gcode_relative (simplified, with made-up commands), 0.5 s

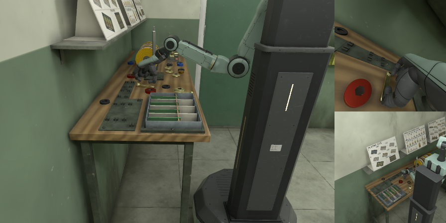R 200 590 22, 4 9 -100, 32 94 10, 24, tips 22 26 129, 22 86 130, 8 52 90, -14 49 80. Base. Camera -985 474 407, 90 -1 -43, 0 -100 2

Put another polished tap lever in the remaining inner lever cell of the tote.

G91 G1 X-1.1 Y-1.2 Z-1.0 A-1.3 B-0.9 C35.0 S24.2
